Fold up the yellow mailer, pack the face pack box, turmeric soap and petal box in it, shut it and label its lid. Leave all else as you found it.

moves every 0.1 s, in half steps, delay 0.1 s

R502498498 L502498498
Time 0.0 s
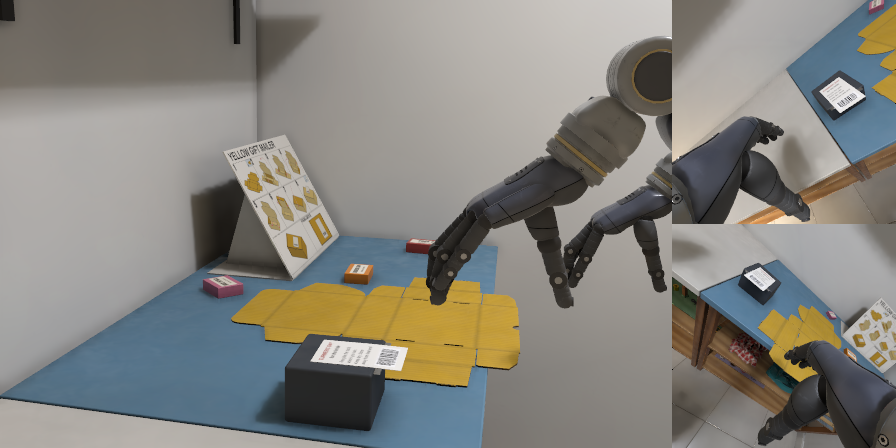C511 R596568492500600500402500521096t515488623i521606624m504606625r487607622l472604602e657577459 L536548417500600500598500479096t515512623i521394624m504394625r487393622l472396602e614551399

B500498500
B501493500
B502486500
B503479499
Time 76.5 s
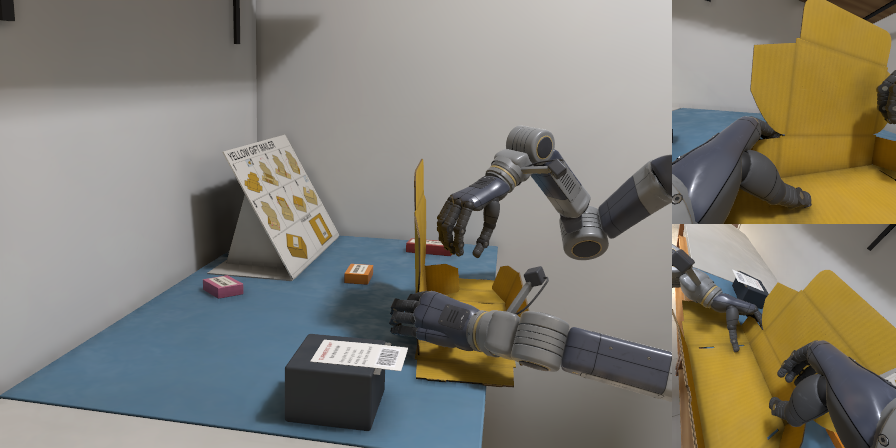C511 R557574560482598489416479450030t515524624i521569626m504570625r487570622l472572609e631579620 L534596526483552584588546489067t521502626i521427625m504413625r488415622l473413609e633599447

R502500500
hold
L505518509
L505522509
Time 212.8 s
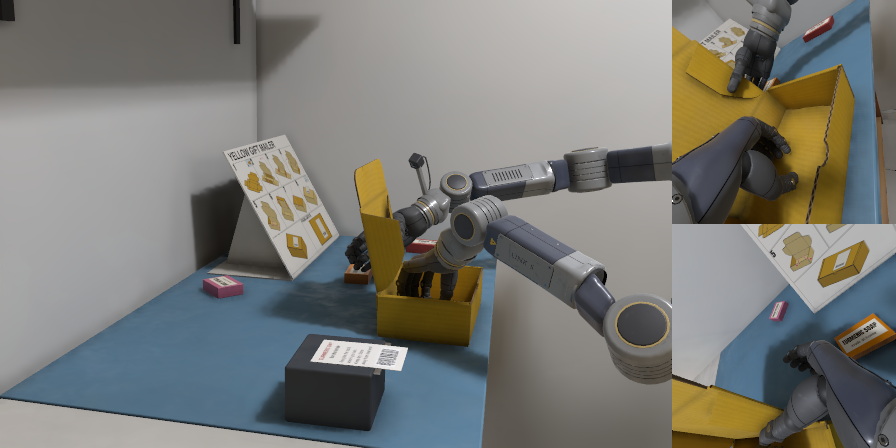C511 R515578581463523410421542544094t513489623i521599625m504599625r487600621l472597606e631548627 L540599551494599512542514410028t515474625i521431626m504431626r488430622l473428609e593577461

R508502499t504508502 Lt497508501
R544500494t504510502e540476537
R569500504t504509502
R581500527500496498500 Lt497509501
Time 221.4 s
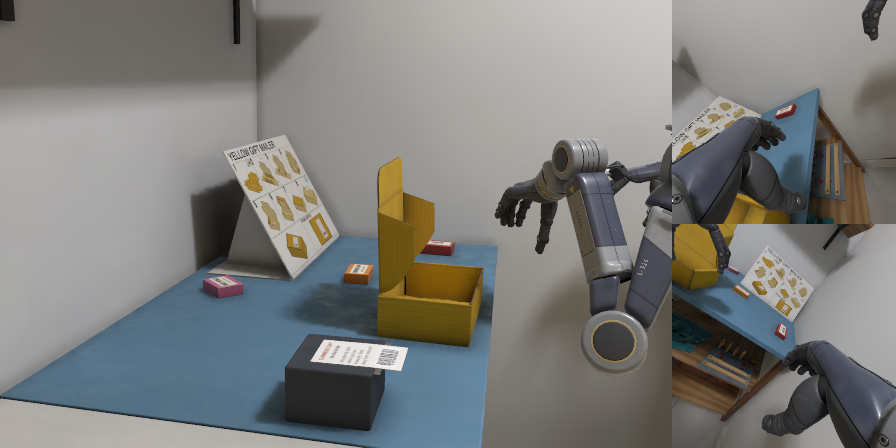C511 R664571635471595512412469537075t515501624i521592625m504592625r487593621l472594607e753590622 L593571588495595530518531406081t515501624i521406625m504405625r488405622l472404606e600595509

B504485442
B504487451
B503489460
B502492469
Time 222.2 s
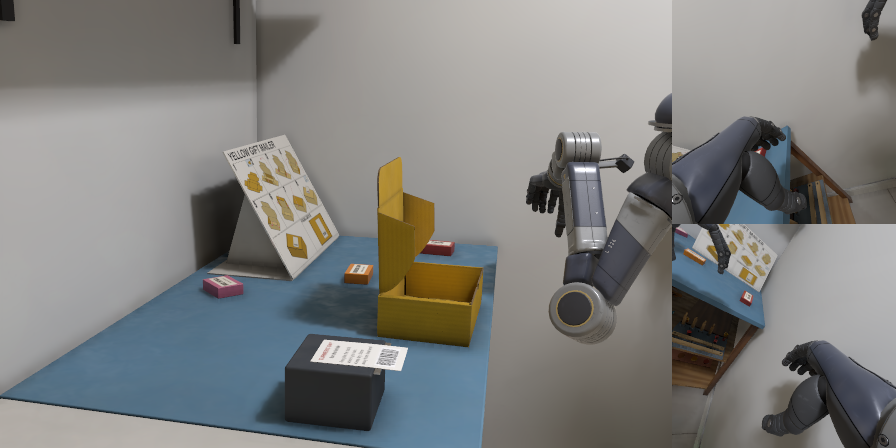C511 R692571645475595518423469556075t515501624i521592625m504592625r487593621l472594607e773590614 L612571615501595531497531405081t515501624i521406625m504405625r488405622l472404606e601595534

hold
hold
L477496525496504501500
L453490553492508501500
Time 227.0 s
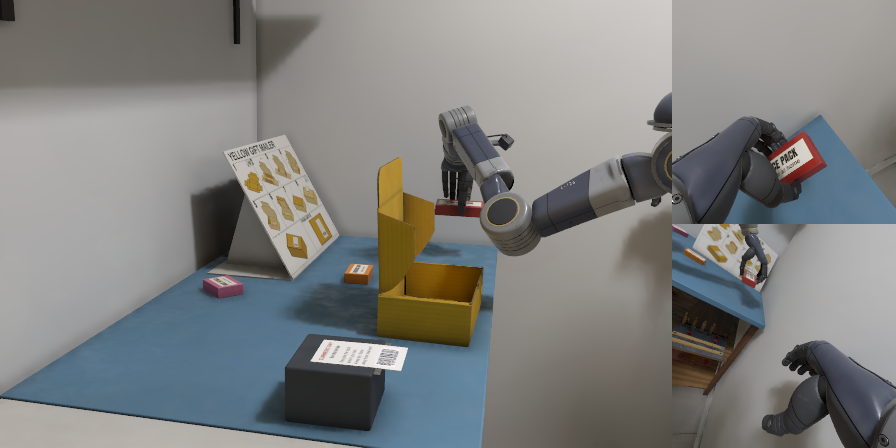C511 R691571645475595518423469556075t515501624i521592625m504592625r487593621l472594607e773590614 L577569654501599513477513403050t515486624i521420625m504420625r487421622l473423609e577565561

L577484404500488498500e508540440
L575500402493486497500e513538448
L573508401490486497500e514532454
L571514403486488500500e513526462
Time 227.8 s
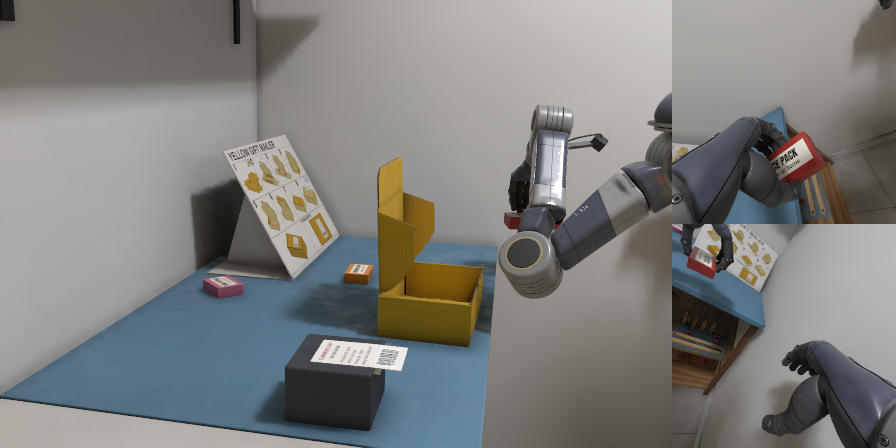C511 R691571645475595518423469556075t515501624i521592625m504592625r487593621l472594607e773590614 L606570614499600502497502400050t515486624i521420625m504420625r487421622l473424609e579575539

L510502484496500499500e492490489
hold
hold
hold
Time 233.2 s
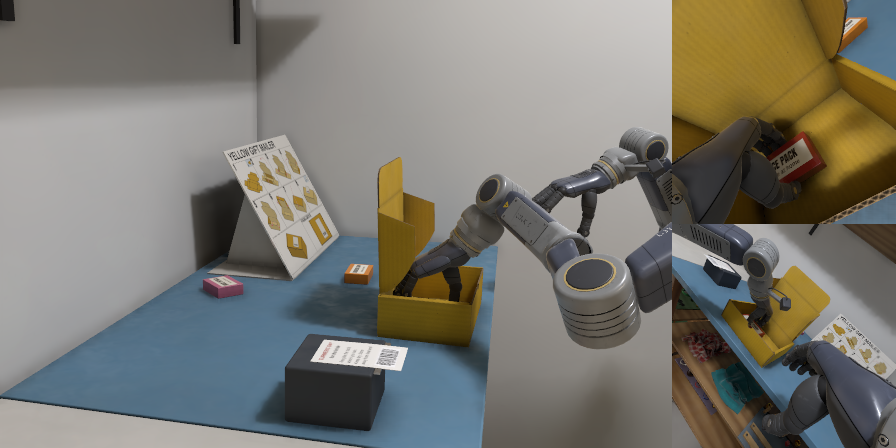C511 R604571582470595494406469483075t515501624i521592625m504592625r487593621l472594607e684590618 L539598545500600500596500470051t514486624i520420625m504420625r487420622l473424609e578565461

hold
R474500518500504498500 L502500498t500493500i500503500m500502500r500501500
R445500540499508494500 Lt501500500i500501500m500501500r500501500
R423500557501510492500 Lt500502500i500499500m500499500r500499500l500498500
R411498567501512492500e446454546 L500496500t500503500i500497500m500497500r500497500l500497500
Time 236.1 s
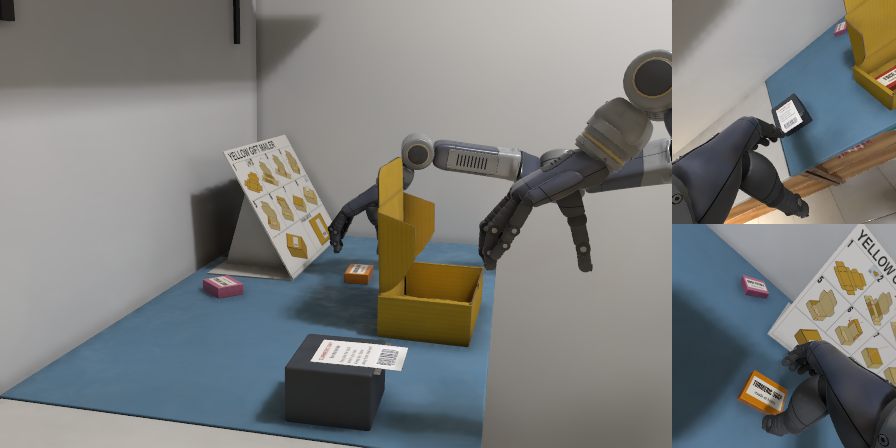C511 R511588614500600500403500522075t515501624i521592625m504592625r487593621l472594607e614548611 L556550452500600500598500483095t515509624i521399626m504398625r487397622l473402605e623549402

L499480419498496500500
L500482429498496500500
L500490458
hold
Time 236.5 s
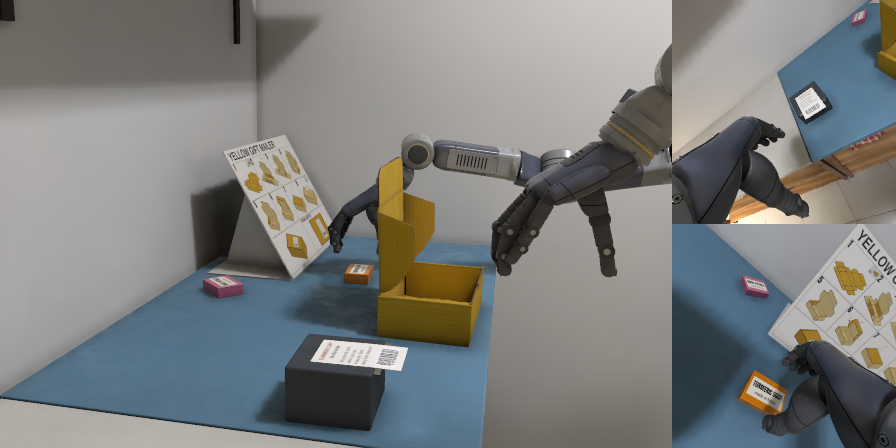C511 R511587614500600500403500522075t515501624i521592625m504592625r487593621l472594607e614548611 L556546435500600501599500486095t515509624i521399626m504398625r487397622l473402605e629549401

L502498502
hold
hold
hold
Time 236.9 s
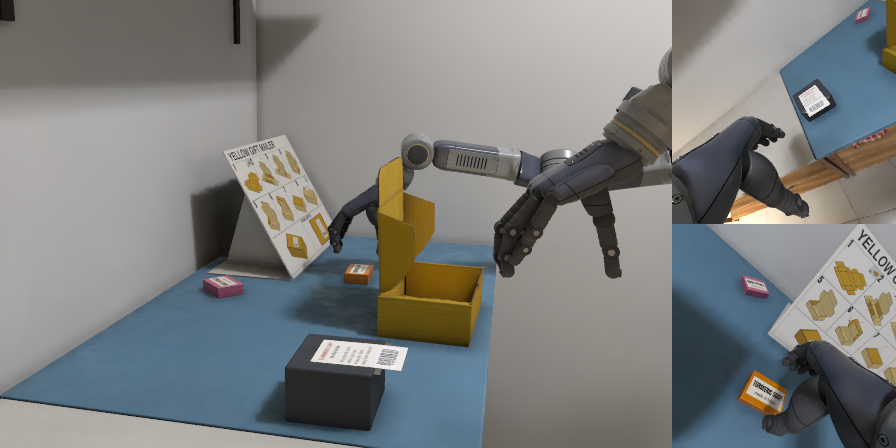C511 R511587614500600500403500522075t515501624i521592625m504592625r487593621l472594607e614548611 L556546434500600500599500486095t515509624i521399626m504398625r487397622l473402605e629549401

hold
L503498504
hold
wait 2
R506524497500498500500t500509500i500491500m500491500r500491500l500492502
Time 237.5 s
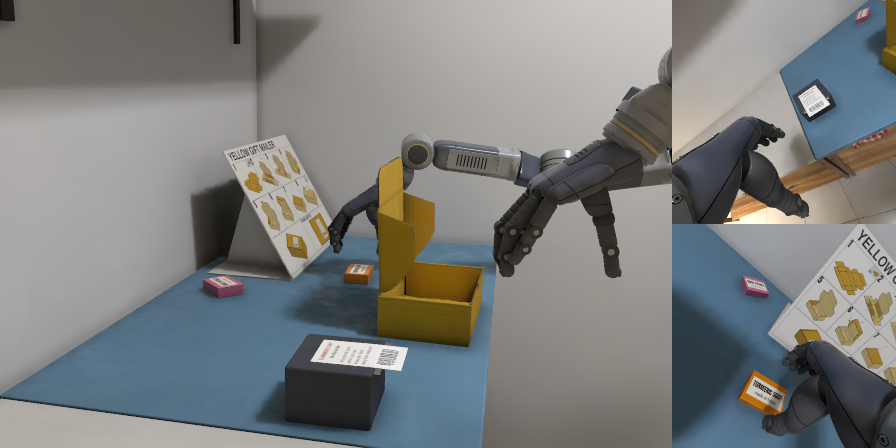C511 R511588614500600500403500522075t515501624i521592625m504592625r487593621l472594607e614548611 L556546435500600500599500486095t515509624i521399626m504398625r487397622l473402605e628549401

R507548495500496500500t500513500i500487500m500488500r500488500l500489502
R506552499t500512500i500488500m500488500r500488500l500489501
R504540501t499500500i501500500m500497500r500494500
R504522499t500505500i500497500m500499500r500494500l500495500
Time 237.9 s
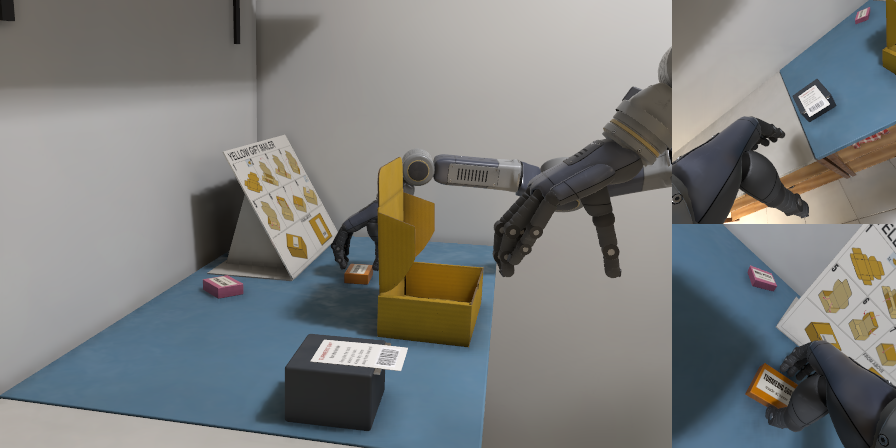C511 R511598614500600500402500521052t515513624i521580625m504580625r487580621l473581609e615553610 L555546435500600500599500486095t515509624i521399626m504398625r487397622l473402605e628549401

Rt500502500i500496500m500497500r500497500l500498500
Rt500504500i500495500m500495500r500501500l500498500
R502498502t500501500i500499500m501500500r501500500l500497500
Rt500509499i500497500m501500500r500499500
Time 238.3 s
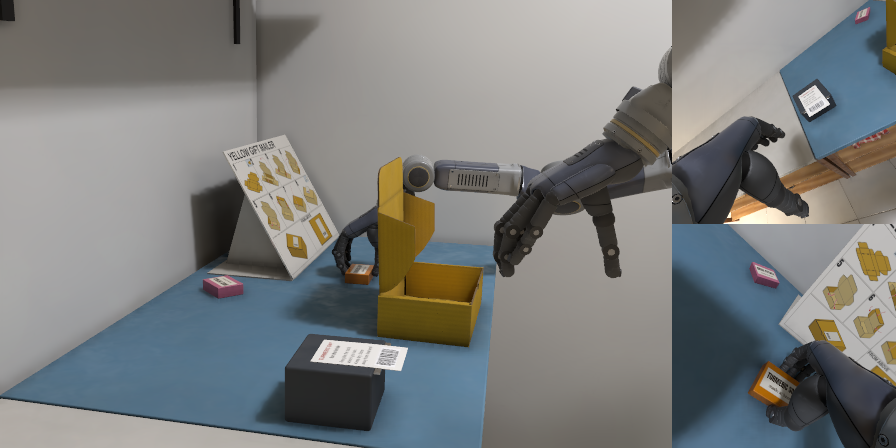C511 R511599614500600500402500521048t515514624i521578625m504578625r488579621l473578609e615553610 L556546435500600500599500486095t515509624i521399626m504398625r487397622l473402605e628549401

Rt501517497i500493499m500498499
Rt501520496i500490498m500496499r500498500
Rt501518497i500489498r500497500
Rt501519497i500487498m500493499l500497500
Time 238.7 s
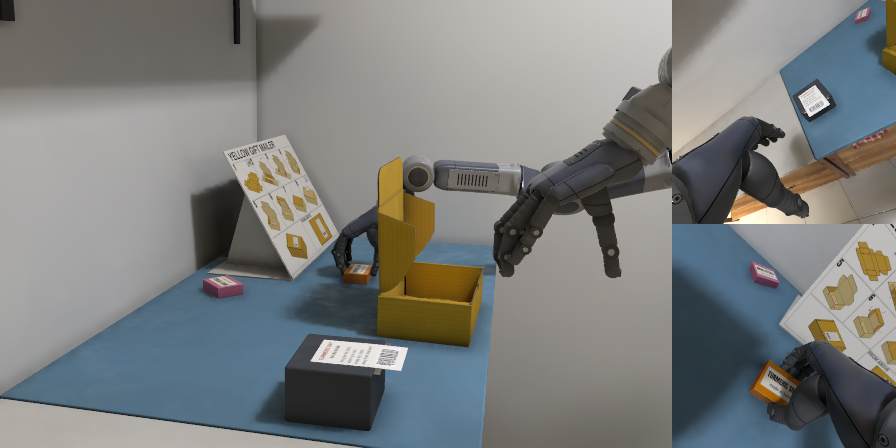C511 R511599614500600500402500521045t516518624i521578625m504578625r487578622l473576609e615553610 L555546435500600500599500486095t515509624i521399626m504398625r487397622l473402605e628549401

Rr500496499
R504492499m500494499
R504464501t500517497i500489499m500495499
R505434507t500516497i500491499m500496499r500498500
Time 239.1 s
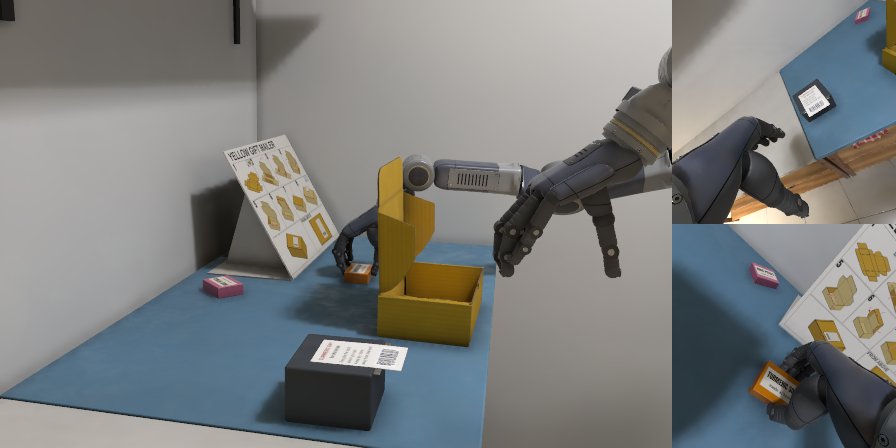C511 R511596614500600501402500521045t516517624i521577625m504577625r487577621l473573609e615552611 L555546435500600500599500486095t515509624i521399626m504398625r487397622l473402605e628549401

R516422526t500514498i500492499m500497500
R529424546t499513498e515468534
R539434547t499512498
R549446533t499511498i499493499m500497499
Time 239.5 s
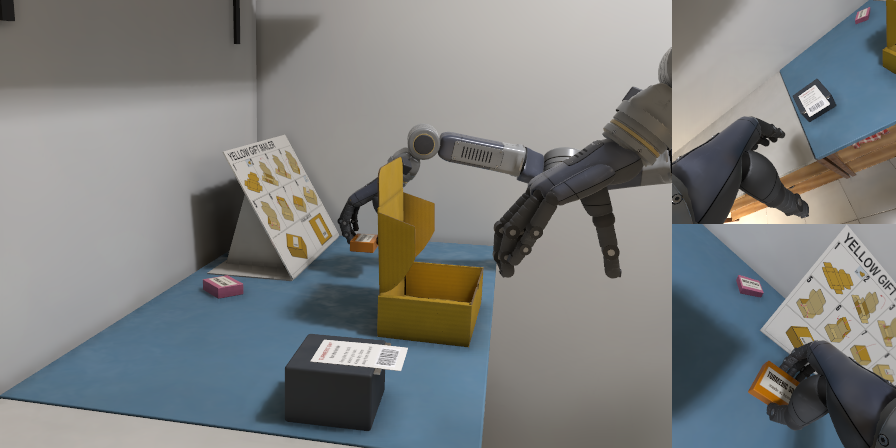C511 R516580622500600501402500521045t515517624i521577625m504577626r487577622l473573609e619547618 L556546435500600500599500486095t515509624i521399626m504398625r487397622l473402605e628549401

R569458504498502500500 L502498502
R590470479t500511498m500498499
R608480466500502500500t500512498e567538547
R622486460500502498500t500514498i500492499m500497499e573538542
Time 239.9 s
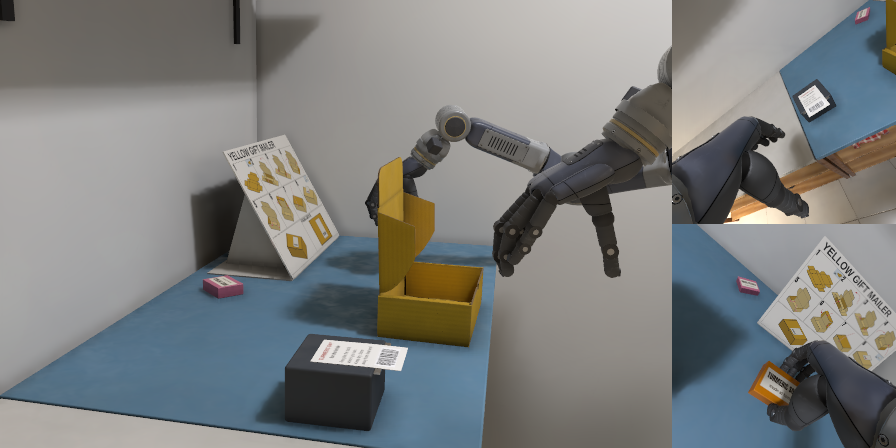C511 R535572619499600501402499522045t515516624i520577625m504577625r487577622l473573609e632553629 L555546435500600500599500486095t515509624i521399626m504398625r487397622l473402605e628549401

R625492458500502498500t500515498i500491499e569540531
R623496456500504498500e564538521
R612498452e552532513
R595500444497502496500e535526505
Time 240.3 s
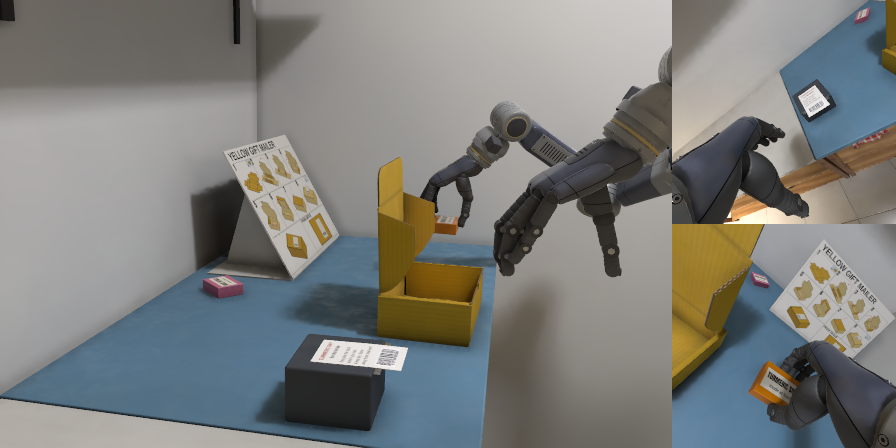C511 R561571609499600501403498524045t515517624i520577625m504577625r487577622l473573609e647562634 L556546435500600500599500486095t515509624i521399626m504398625r487397622l473402605e628549401

R572500425e505516495
R551500404e476506485
R522500386500502498500t500513498i500492499e441494472
R499500377e415484458
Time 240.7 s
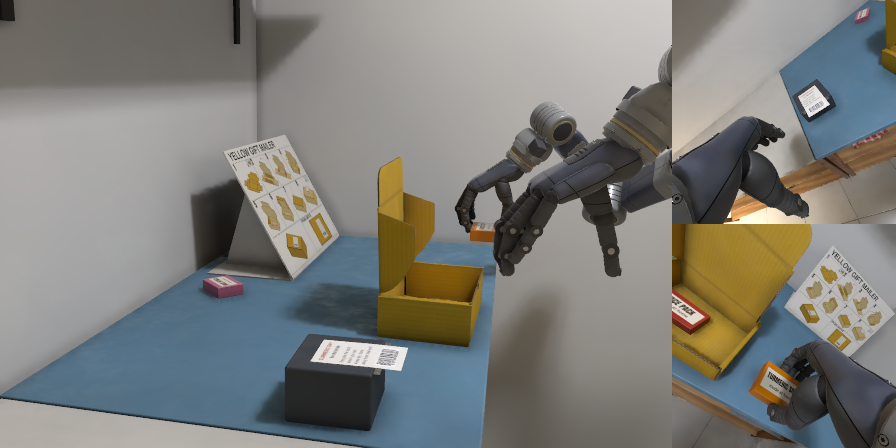C511 R573571589499600501403499526045t515517624i520577625m504577625r487577622l473573609e642564631 L556546435500600500599500486095t515509624i521399626m504398625r487397622l473402605e628549401

R478500374500502498500m500497500e403476443
R466500376r501498500e403474431
R462498376498502500500e410472420
R460498378e419474413
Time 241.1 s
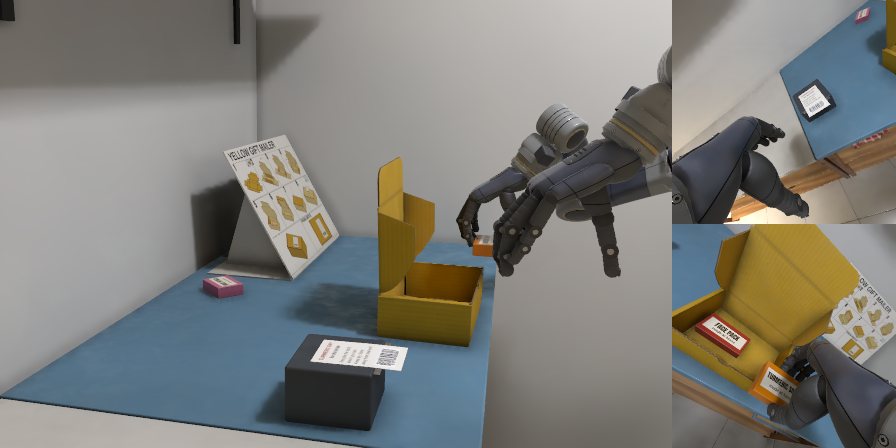C511 R566571561500600500404500528045t515517624i521577626m504577625r488577622l473573609e621558616 L555546435500600500599500486095t515509624i521399626m504398625r487397622l473402605e628549401

R462498386500502500500e431474411
R463498398500502500500t500511498i500493499e445476415
R462500429498502502500e465480436
R460504463
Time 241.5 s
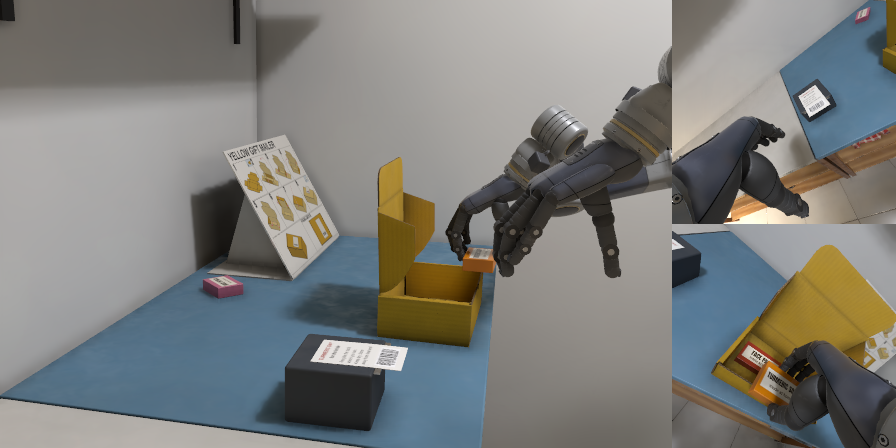C511 R556572539501600501404501529045t515516624i521577625m504577625r488577622l473573609e609552598 L555546435500600500599500486095t515509624i521399626m504398625r487397622l473402605e628549401

R445516498t500512498
R430530518t500513498i500492499
R435546523
R448558520
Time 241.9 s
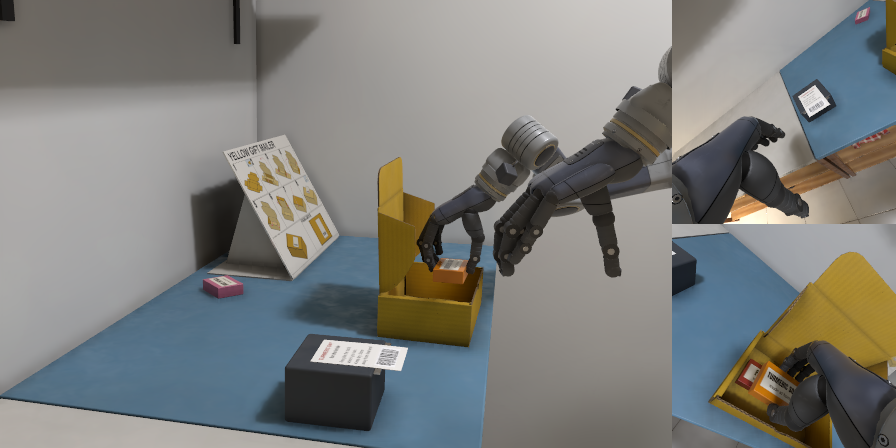C511 R543578540501600500404501529045t515516624i521577625m504577625r488577622l473573609e608553595 L555546435500600500599500486095t515509624i521399626m504398625r487397622l473402605e628549401

R471558512e508520503
R491552507
R499540506
R503532504
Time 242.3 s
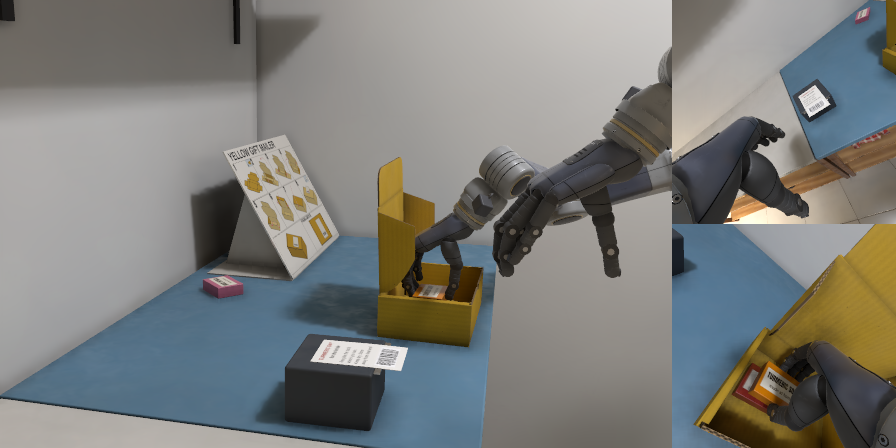C511 R538590542500600500404500529045t515516624i521577625m504577625r488577622l473573609e610558596 L556546435500600500599500486095t515509624i521399626m504398625r487397622l473402605e628549401

R502516502
R502504502
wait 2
Rt500506500i500496500m500499500r500499500
Rt499500500i500499500m500499500r500499500
Rt500499500i500502500m500502500r500502500l500502500
Rt500498500i500503500m500503500r500503500l500503500
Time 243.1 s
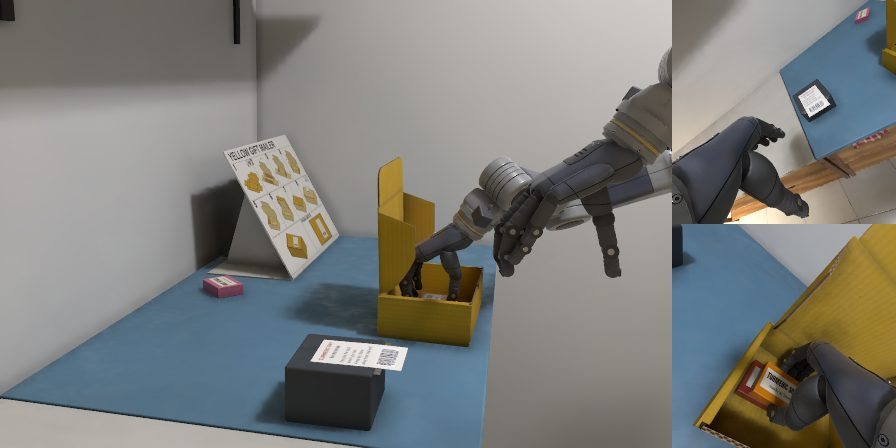C511 R538592542500600500404500529048t515514624i521577626m504578625r488577622l473574609e611559596 L555546435500600500599500486095t515509624i521399626m504398625r487397622l473402605e628549401

Rt500497500i500504500m500505500r500505500l500505500
Rt500493500i500507500m500507500r500508500l500512500
Rt500494500l500509500
hold
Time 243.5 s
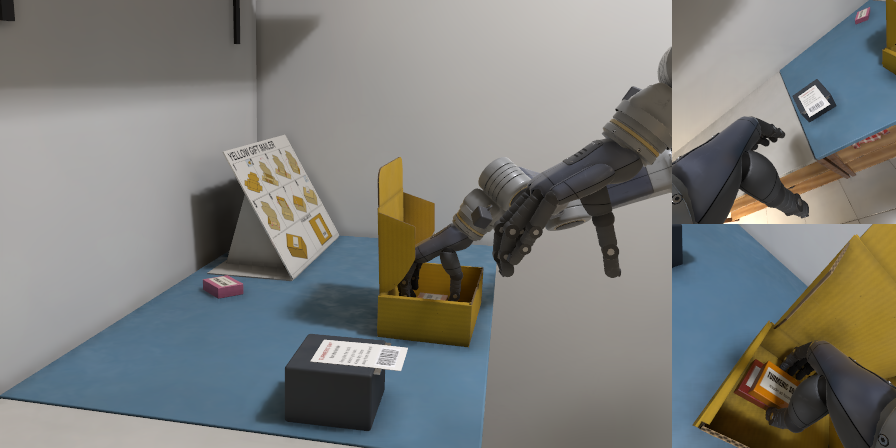C511 R538592542500600500404500529060t515509624i521584626m504585625r488585622l473585610e611559596 L555546435500600500599500486095t515509624i521399626m504398625r487397622l473402605e628549401

Rt500499500l500503500
hold
hold
hold
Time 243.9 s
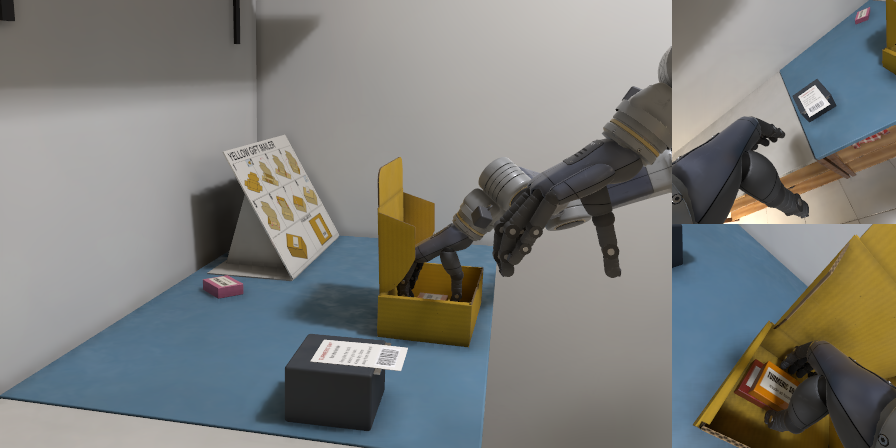C511 R538592542500600500404500529062t515508624i521585626m504586625r488586622l473588609e611559596 L555546435500600500599500486095t515509624i521399626m504398625r487397622l473402605e628549401

R502484502
R502458502
R512440498
R527436492e488470500
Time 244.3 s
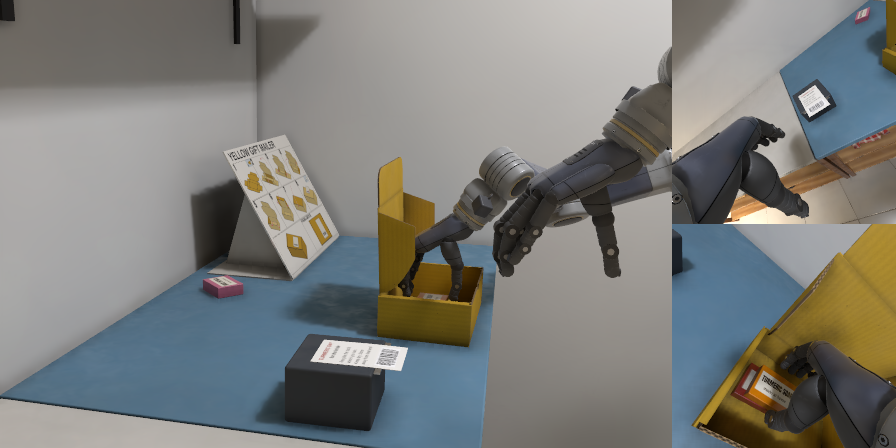C511 R539585542500600500404500529062t515508624i521585626m504586625r488586622l473588610e609556596 L555546435500600500599500486095t515509624i521399626m504398625r487397622l473402605e628549401

R549438487e490472501
R570442482e494482501
R580456482e498492500
R575476489500498500500e503502506
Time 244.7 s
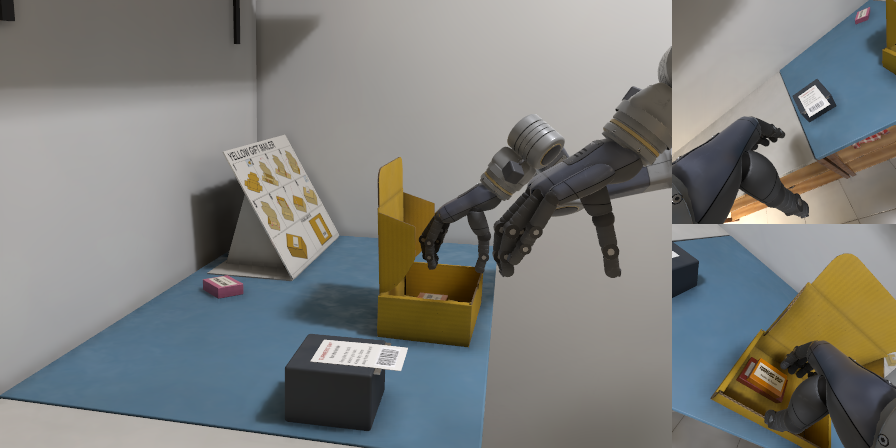C511 R552572538499600500404499529062t515508624i521585626m504586625r488586622l473588610e608552597 L556546435500600500599500486095t515509624i521399626m504398625r487397622l473402605e628549401

R569490514501494504500
R568496549501488506500
R568498577501484510500
R568500595502480512500e581536602
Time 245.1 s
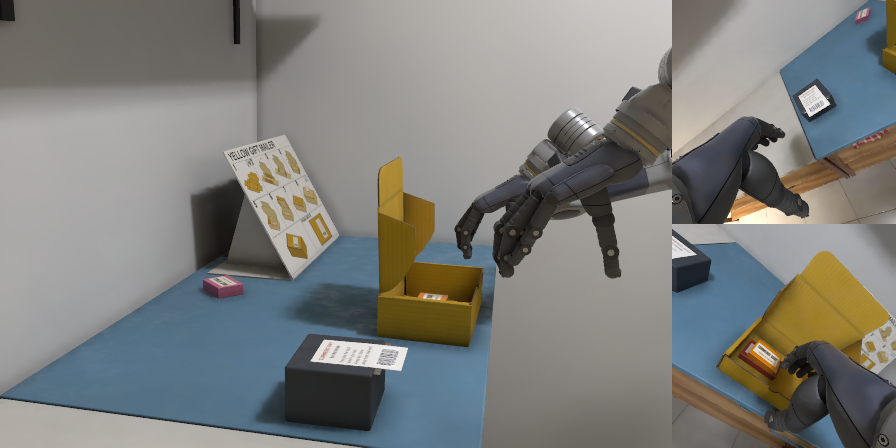C511 R567571547493600500402493521062t515508624i521585626m504586625r488586622l473588610e616558608 L555546435500600500599500486095t515509624i521399626m504398625r487397622l473402605e628549401

R568502606500478512500e606538606
R568500607500478514500e631546598
R564500608502478514500e653552579
R562500606502478514500e669556553
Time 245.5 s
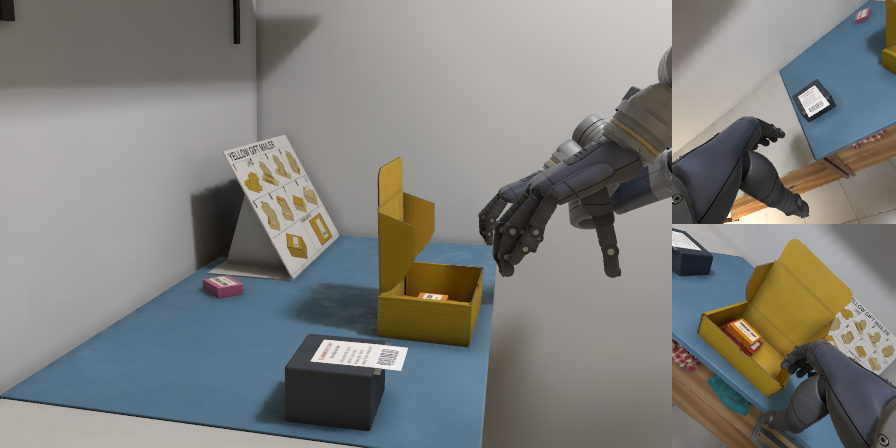C511 R581571571482598499402483504062t515508624i521585626m504586625r488586622l473588610e645568630 L556546435500600500599500486095t515509624i521399626m504398625r487397622l473402605e628549401

R559500603500480514500e671578506
R559500603500480514500e661578469
R554500595502480512500
R548498582501484510500
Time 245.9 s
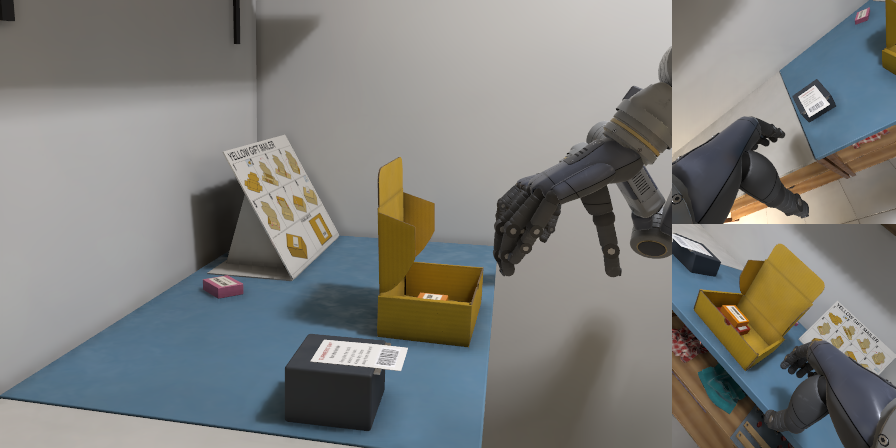C511 R593571592472596496405472489062t515508624i521585626m504586625r488586622l473588610e680583626 L556546435500600500599500486095t515509624i521399626m504398625r487397622l473402605e628549401

R535498560501490508500
R518500528
R505502507502498500500
R502500500
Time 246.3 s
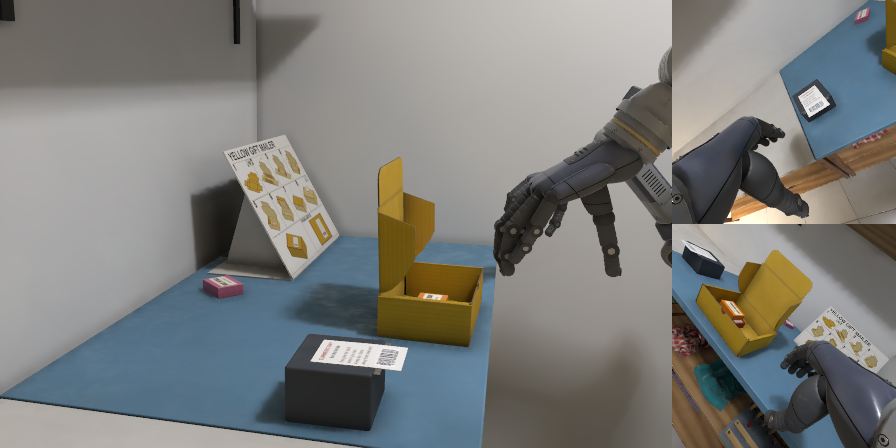C511 R597571600469595495407468484062t515508624i521585626m504586625r488586622l473588610e689586622 L556546435500600500599500486095t515509624i521399626m504398625r487397622l473402605e628549401

hold
B500501498
B502505490
B505511479
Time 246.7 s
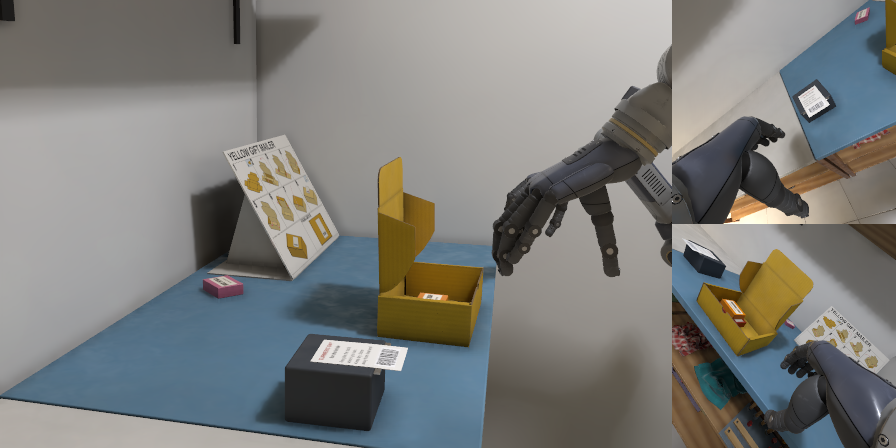C511 R598571600469595495406469485062t515508624i521585626m504586625r488586622l473588610e689586621 L554546436500600500599500484095t515509624i521399626m504398625r487397622l473402605e626549401

B508517467
B511523457
B513527447
B515531439
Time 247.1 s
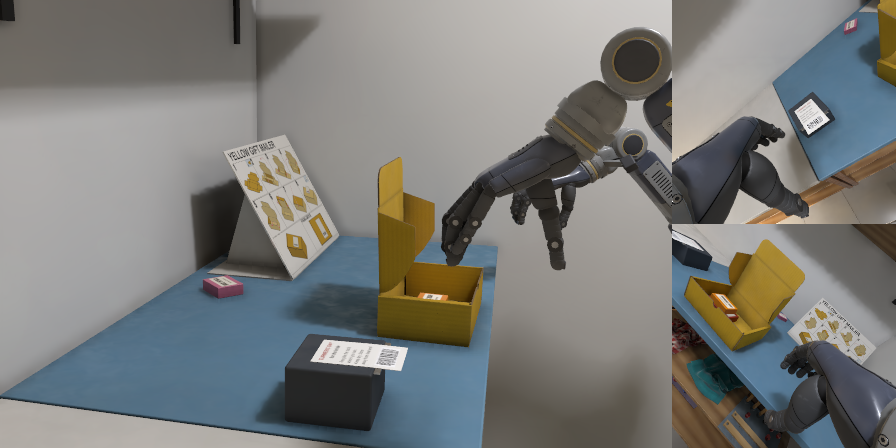C511 R602571603469595499405469497062t515508624i521585626m504586625r488586622l473588610e695586612 L537546445500600500596500472095t515509624i521399626m504398625r487397622l473402605e604549401

B516534433
B518536428
B519537425
B519538424
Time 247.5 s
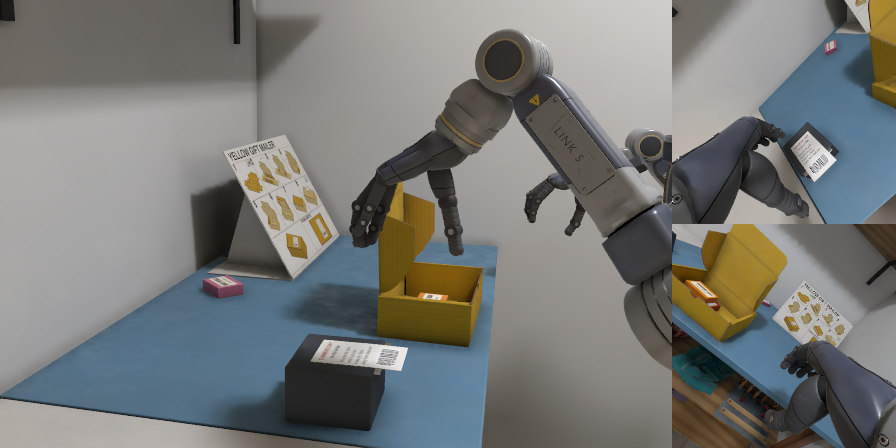C511 R610571605469595506407469518062t515508624i521585626m504586625r488586622l473588610e703586594 L512546466500600500587500451095t515509624i521399626m504398625r487397622l473402605e568549408

B519538425
B518536428
B516534433
B515531440
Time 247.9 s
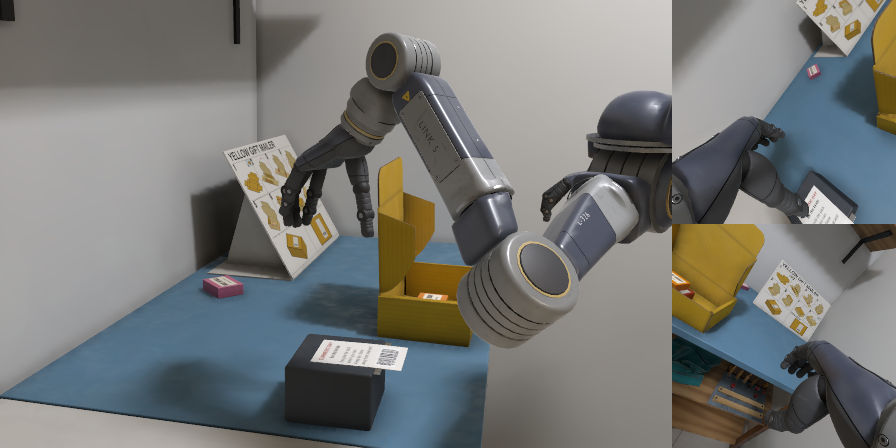C511 R618571606472595513413469538062t515508624i521585626m504586625r488586622l473588610e707586574 L492546492500600500574500433095t515509624i521399626m504398625r487397622l473402605e534549423

B513526448
B510521457
B507517467
B505511479
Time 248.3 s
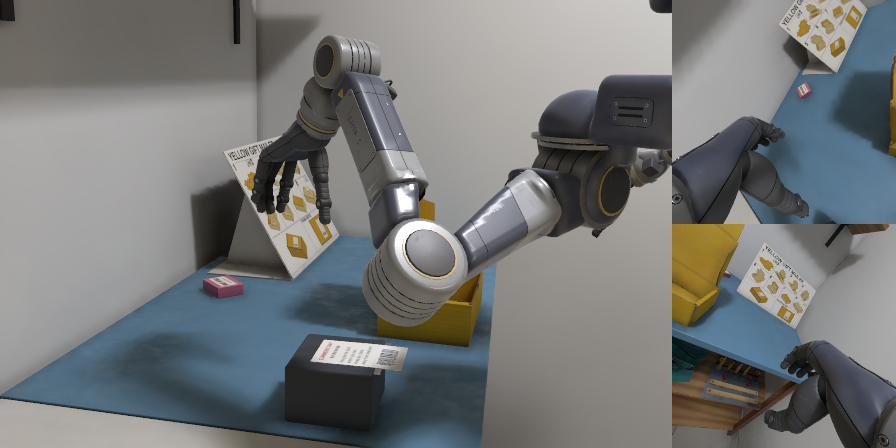C511 R623571606474595517419469550062t515508624i521585626m504586625r488586622l473588610e707586561 L482546510500600500564500424095t515509624i521399626m504398625r487397622l473402605e514549436

B502505491
hold
hold
hold
